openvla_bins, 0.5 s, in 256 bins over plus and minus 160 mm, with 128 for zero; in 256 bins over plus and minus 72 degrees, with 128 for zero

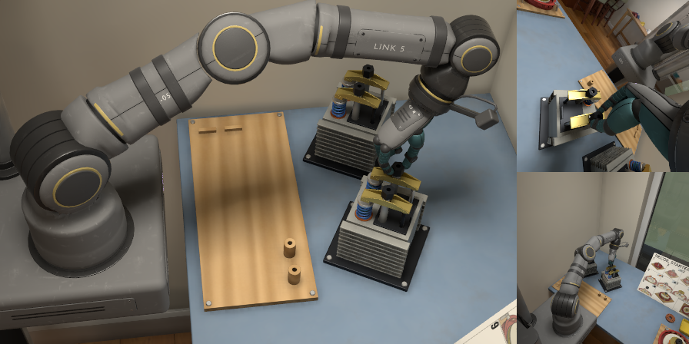R 205 -9 1184, 11 60 79, -94 33 -12, 6, tips 12 26 105, 13 51 106, 6 38 53. Base. Camera 1071, 0 -64 -77

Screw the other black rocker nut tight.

128 128 128 128 83 74 46 128 122 129 128 135 129 128 127 130 128 128 128
